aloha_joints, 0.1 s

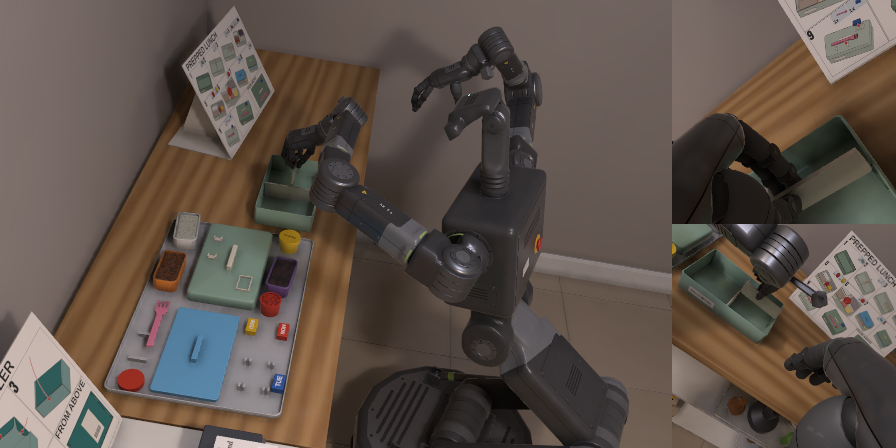R joints 140 75 -62 127 -64 104 -139, 312 -274 282, 0 -1 -100, 94 34 0, 96, tips 15 -12 123, 21 106 124, 4 106 125, -13 107 122, -28 104 102. L joints 114 -6 -93 69 59 -93 94, 615 -92 91, 10 2 -99, -93 -35 -11, 0, tips 15 -38 123, 23 -51 125, 6 -52 125, -10 -43 56, -22 -42 51. Torso joints 143. Base. Camera -129 1528 1321, 27 -73 -62, -89 -44 12
[1.991, -0.101, -1.618, 1.212, 1.021, -1.627, 1.646, 0.00, 0.015, -0.038, 0.123, 0.023, -0.051, 0.125, 0.006, -0.052, 0.125, -0.010, -0.043, 0.056, -0.022, -0.042, 0.051, 2.452, 1.314, -1.084, 2.209, -1.119, 1.812, -2.423, 1.00, 0.015, -0.012, 0.123, 0.021, 0.106, 0.124, 0.004, 0.106, 0.125, -0.013, 0.107, 0.122, -0.028, 0.104, 0.102, 0.143, 0.000, 0.000, 0.000]

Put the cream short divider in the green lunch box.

[1.988, -0.112, -1.620, 1.197, 1.018, -1.622, 1.642, 0.00, 0.017, -0.057, 0.117, 0.020, -0.039, 0.119, 0.006, -0.042, 0.119, -0.010, -0.043, 0.056, -0.021, -0.042, 0.051, 2.452, 1.314, -1.084, 2.209, -1.119, 1.812, -2.423, 1.00, 0.015, -0.012, 0.123, 0.021, 0.106, 0.124, 0.004, 0.106, 0.125, -0.013, 0.107, 0.122, -0.028, 0.104, 0.102, 0.143, 0.000, 0.000, 0.000]
